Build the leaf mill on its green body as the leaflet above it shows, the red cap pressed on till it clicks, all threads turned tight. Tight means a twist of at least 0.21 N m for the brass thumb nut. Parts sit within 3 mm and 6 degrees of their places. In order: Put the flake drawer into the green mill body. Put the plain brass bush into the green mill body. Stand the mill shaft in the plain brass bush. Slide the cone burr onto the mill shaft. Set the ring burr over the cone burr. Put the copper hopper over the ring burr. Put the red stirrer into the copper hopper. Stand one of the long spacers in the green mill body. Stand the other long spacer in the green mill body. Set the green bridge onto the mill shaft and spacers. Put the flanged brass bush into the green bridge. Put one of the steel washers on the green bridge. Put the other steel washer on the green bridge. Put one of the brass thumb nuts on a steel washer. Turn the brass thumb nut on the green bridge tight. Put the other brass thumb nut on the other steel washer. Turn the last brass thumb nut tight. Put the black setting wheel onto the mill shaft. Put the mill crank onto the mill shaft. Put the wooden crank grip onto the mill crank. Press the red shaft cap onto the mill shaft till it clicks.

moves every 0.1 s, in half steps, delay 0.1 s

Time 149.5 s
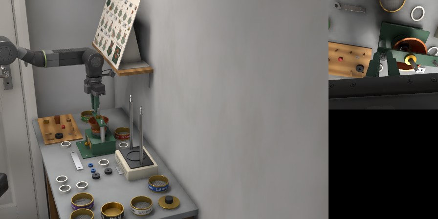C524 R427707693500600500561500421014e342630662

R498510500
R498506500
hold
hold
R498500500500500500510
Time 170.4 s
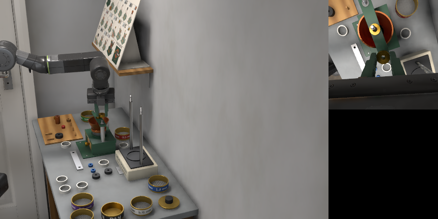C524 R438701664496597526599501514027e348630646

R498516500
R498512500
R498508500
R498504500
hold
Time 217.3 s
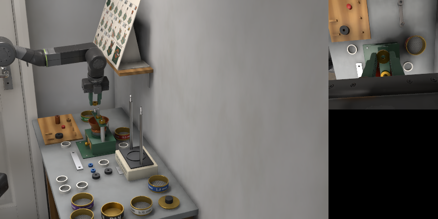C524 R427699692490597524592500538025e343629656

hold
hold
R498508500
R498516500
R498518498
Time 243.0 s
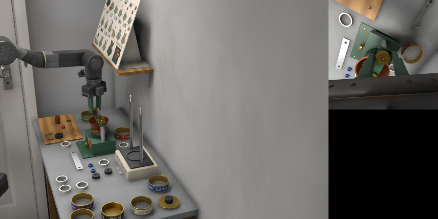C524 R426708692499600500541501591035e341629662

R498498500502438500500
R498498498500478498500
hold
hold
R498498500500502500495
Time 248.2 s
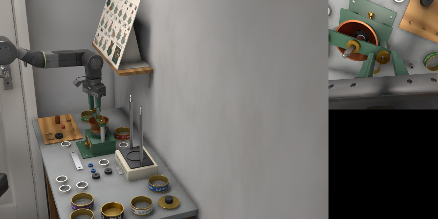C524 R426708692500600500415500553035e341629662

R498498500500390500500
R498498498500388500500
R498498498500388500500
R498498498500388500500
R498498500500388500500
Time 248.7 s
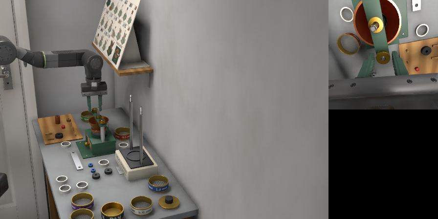C524 R426708692500600500412500452035e341629662

R498498500500388500500
R498500500500388500500
R498500498500390500500
R498498498500390500500
R498498498500388500500
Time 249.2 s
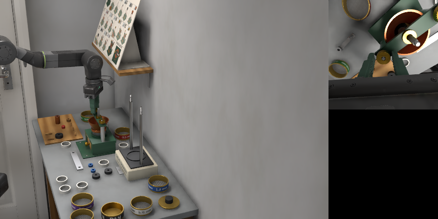C524 R426708692500600500489500401035e341629662

R498498500500388500500
R498498500500388500500
R498498500500388500500
R498498498500390500500
R498498498500390500500
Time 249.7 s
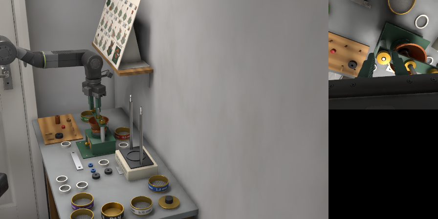C524 R426708692500600500588500452035e341629662

R498498498500388500500
R498500500500388500500
R498500500500388500500
R498498498500388498500
R498498498500414498500
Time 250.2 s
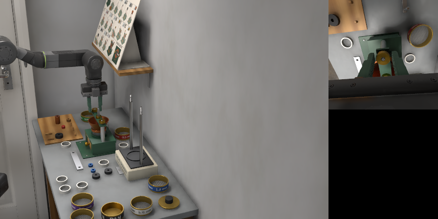C524 R426708692500600500584500555035e341629662

R498498500500460500500
hold
hold
hold
R498498498500500500495
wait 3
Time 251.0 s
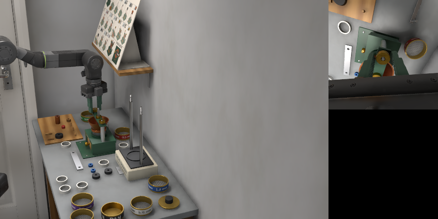C524 R426708692499600500573500569035e341629662

R498500498500500500495
hold
R498500500500500500495
hold
R498498500500526500495
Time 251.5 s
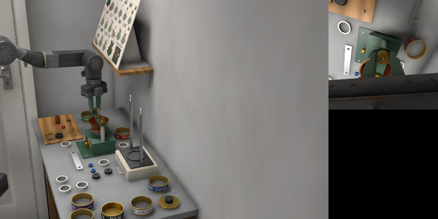C524 R426708692499600500573500569026e341629662

R498498500500570500500
R498498500500598500500
R498498500500608500504
R498498500500610500500
R498498500500608500500
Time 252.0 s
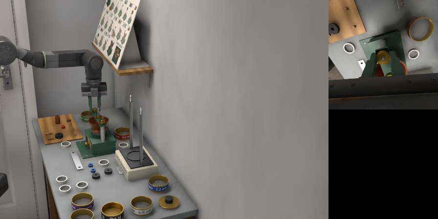C524 R426708692500600500600500499025e341629662

R498498500500608500500
R498498500500608500500
R498498500500608500500
R498498500500610500500
R498498500500610500500
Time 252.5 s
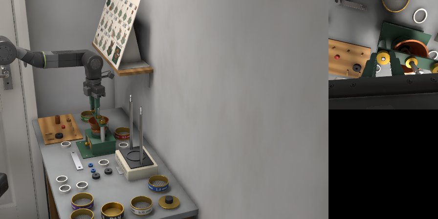C524 R426708692500600500549500413025e341629662

R498498500500608500500
R498498500500608500500
R498498500500610500500
R498498500500610500500
R498498500500608500500
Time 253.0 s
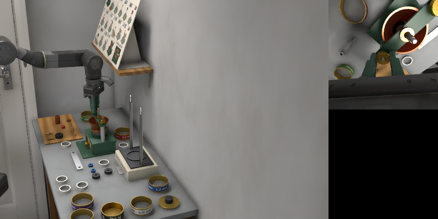C524 R426708692500600500459500409025e341629662

R498498500500608500500
R498498500500610500500
R498498500500610500500
R498498500500610500500
R498498498500586500504
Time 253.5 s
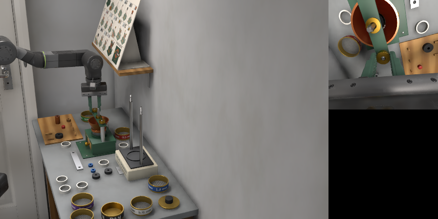C524 R426708692500600500400500499028e341629662

R498498498500542498504
hold
R498498498500502500500
hold
hold
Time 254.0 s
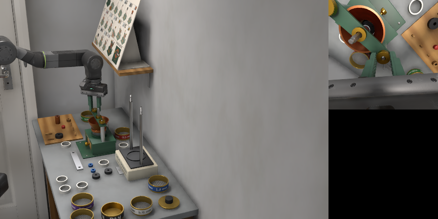C524 R426708692500600500404500528027e341629662

hold
hold
hold
hold
hold
R498498496500500500525
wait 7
R498492500
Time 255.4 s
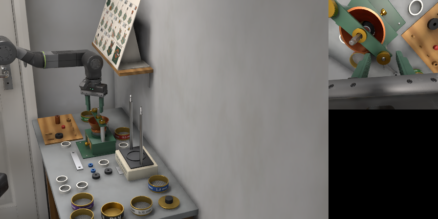C524 R426708692500600500404500528052e341629662

R498480500
R484470502498498500500
R458464502494496503500
R432468503490494503500
R412484503486490503500
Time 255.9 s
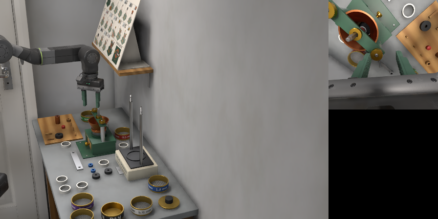C524 R418701693499600495403500526052e335626660

R400496506484490504500
R398500507482490504500
R400506506482490504500
R406518506484492504500
R422532504488492503500
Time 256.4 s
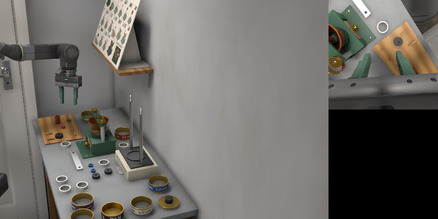C524 R391703695497598479401500516052e319620658

R440548504490494503500
R460560502494496501500
R478564500496498500500
R490564499
R496564500
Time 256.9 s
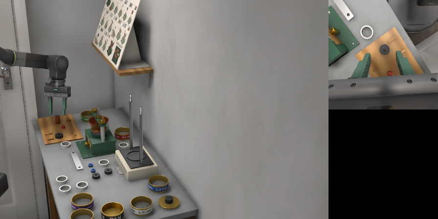C524 R382717695497596474401500513052e317620660

R498562500
R498560500
R498552498
R498538498
R500522500
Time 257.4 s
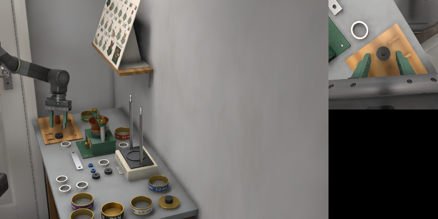C524 R382734695497596474401500513052e323624667

hold
R498500498
hold
hold
R498508500
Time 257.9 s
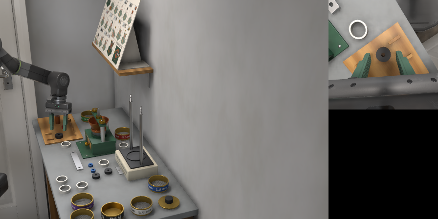C524 R382735695497596474401500513052e323624667

R498518500
R500526498
R500530498
R498526498
R498516500
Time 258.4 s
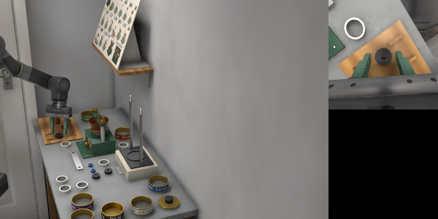C524 R382742695497596474401500513052e326626670

R498506500
hold
hold
R498498498502500500460
R500498498502500500460
R500498500500500500460
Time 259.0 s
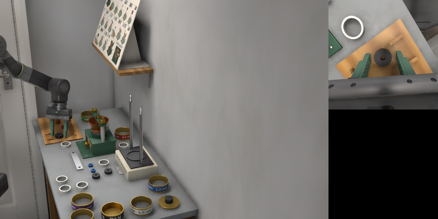C524 R382743695497597474401500513048e326626670

R498500500500500500463
hold
hold
hold
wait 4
R500486498
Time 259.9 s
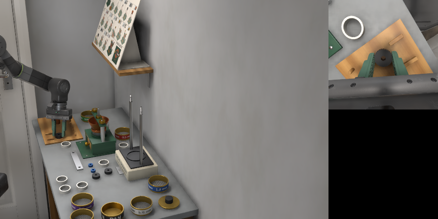C524 R382743695497597474401500513034e326626670

R504472498500496500500
R523456490500484500500
R544442481500470500500
R560432478500462500500
R566426475498458498500
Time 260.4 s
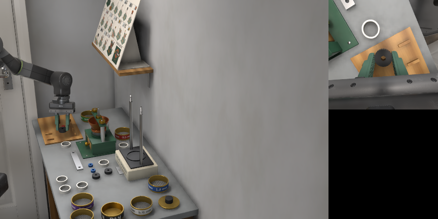C524 R389732693501597475400500497034e325624666

R568426475498456498500
R568426475500456500500
R568424475500456500500
R568424475500456498500
R566426475500456498500
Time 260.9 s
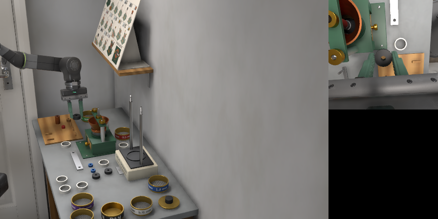C524 R408712686511597477410500456034e325622660

R566426475500456500500
R566426475498456500500
R566428477498458498500
R562442479500460498500
R552460480500464500500
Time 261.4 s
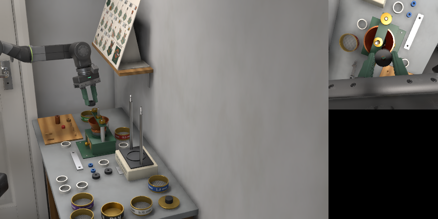C524 R429691679520597484439500421034e331624656

R531490489500478500500
R510514495500492498500
R498514498
hold
R498498500
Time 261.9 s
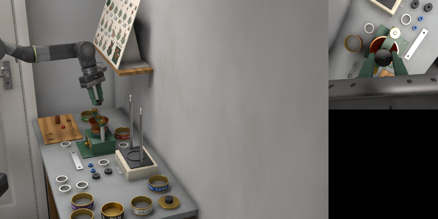C524 R433691677522597486447500415034e333624656

hold
hold
hold
R498504500500494500500
R498512500500488500500
R498520500500490500500
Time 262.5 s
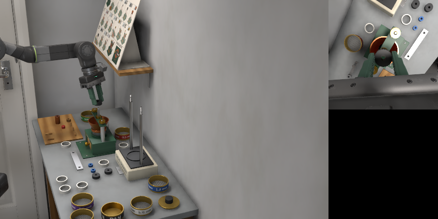C524 R433692678523597487450500414034e333624656

R498524500500494500500
R498522500
R498516500
R498510500
R498506498
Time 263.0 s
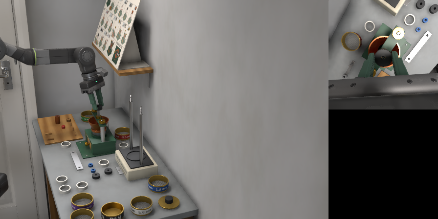C524 R433698678523597488453500412034e334624656

R498502498
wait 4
R498498500
hold
hold
R498508500
R498516500
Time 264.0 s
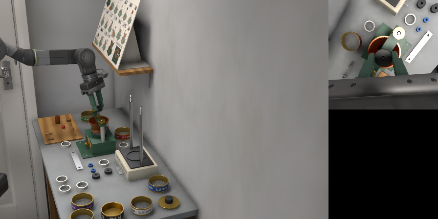C524 R433699678523597488453500412034e334625656

R498524500
R498528498
R498522498
R498512500
R498504500
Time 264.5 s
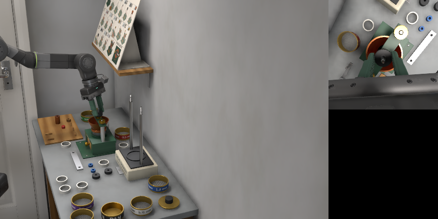C524 R433705678523597488453500412034e335625657

hold
hold
R498500498500500500515
hold
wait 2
R498498500
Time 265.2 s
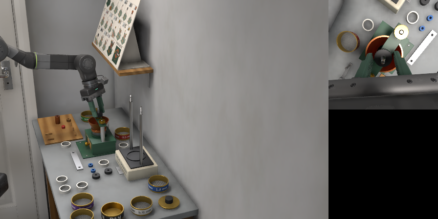C524 R433706678523597488453500412049e335625657

hold
R498492500
R498480500
R483474510502502502500
R455478531503508506500
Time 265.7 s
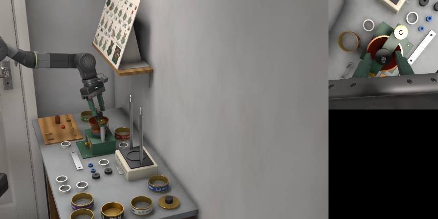C524 R433703678523597488453500412049e335625657

R441490554503508508500
R446504576505500508500
R459522585505488508500
R473542585503476506500
R487554584503468506500
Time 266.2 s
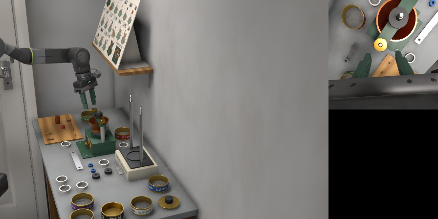C524 R420706699517598492458500409049e331625663

R501558582502466504500
R513558581502466502500
R516558581502466500500
R518558581502468500500
R522556580500470500500
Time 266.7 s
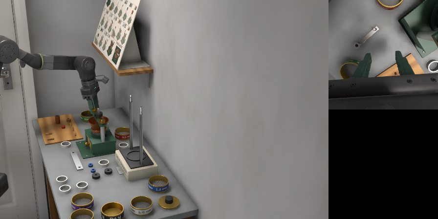C524 R423721719516599498486500401049e338632674

R522554576500476498500
R521550568502482496500
R517540550502488498500
R509528527502494498500
R503516510
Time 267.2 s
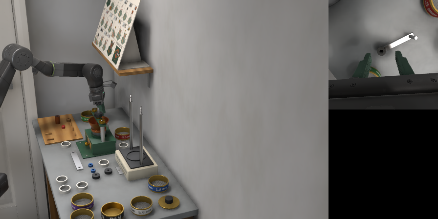C524 R429736738517599500505500400049e347645688

hold
R498500498
hold
hold
R498496498500498500487
hold
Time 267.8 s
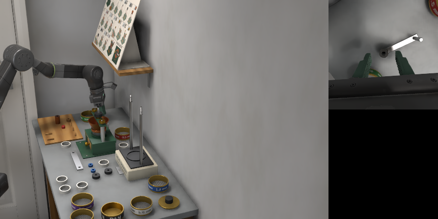C524 R429737738518598501505500400049e347645688

hold
hold
hold
hold
R498504498500502500500
R498512498
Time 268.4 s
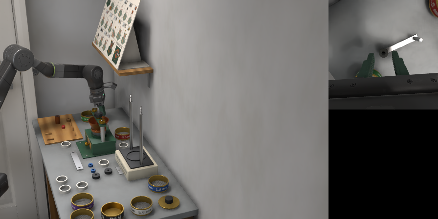C524 R429737738517598501505500400036e348645689

R498520498500504500500
R498526500
R498526500
R498520498
R498508498
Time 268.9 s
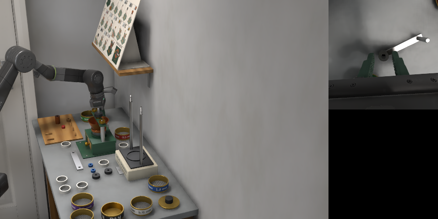C524 R429743738517598500503500400036e349647690

R498502498
hold
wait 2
R498496498500500500464
hold
hold
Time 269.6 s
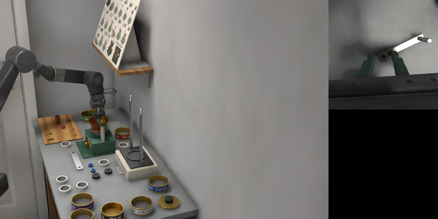C524 R429744738517598500503500400036e349648690

hold
hold
hold
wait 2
R498486498
R493470493
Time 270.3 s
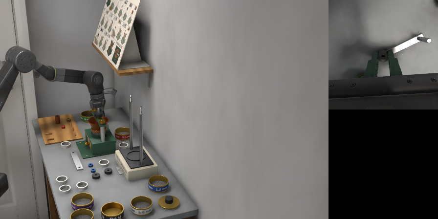C524 R429744738517599500503500400020e349647690

R477452474
R461440456500498500500
R450430445
R445428439500498500500
R447428435500496500500
